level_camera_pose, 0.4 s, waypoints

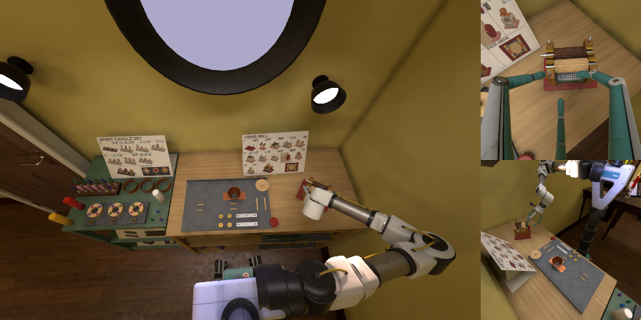R 401 1042 429, 32 78 54, 50 34 -79, 74, tips 0 -43 199, 38 22 200, -37 22 200. Base. Camera 1183, -1 84 54, 100 1 0
R600761357532578554550534421074t500500500i500500500m500500500 B500500500

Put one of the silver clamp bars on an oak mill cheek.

R559768348518594530528525407074
